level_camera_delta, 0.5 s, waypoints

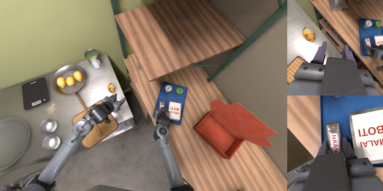R 135 893 234, 10 82 57, 98 0 -17, 44. L -147 698 255, 29 71 64, 91 0 -41, 50. Base. Camera 929, 0 93 36, 100 0 0

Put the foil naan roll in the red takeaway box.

R530430490499500500497 L500499500 B500500500
